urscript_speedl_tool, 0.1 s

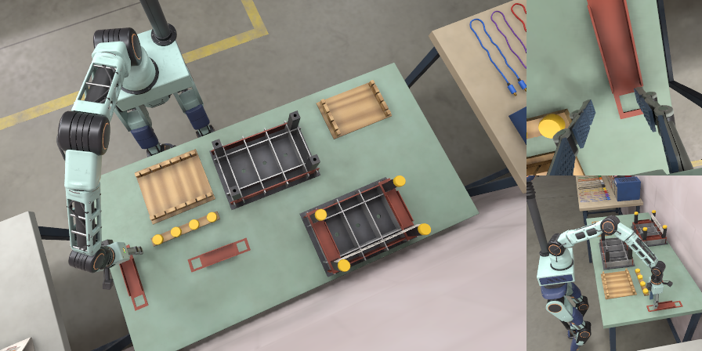R -457 1175 -27, 0 100 0, -92 0 -39, 66. Base. Camera 2031, 2 98 22, 100 -2 0

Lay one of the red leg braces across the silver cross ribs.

speedl(in_tool([0.060, 0.026, -0.085, 0.00, 0.01, 0.05]), a=5)
rq_move(133)
set_base([0.000, 0.000, 0.00])
